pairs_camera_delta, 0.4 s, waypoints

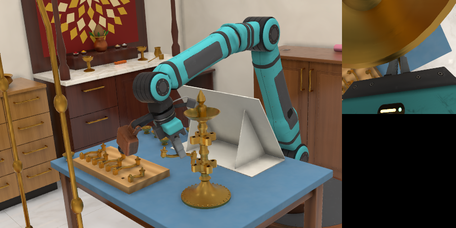R 29 114 1260, 36 84 40, 39 25 -88, 8. Base. Camera 642, -7 -95 -29

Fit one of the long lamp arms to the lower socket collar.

position x=+0 y=+5 z=+1 rotation rx=+0.0 ry=+0.2 rz=+0.1 grip=-8
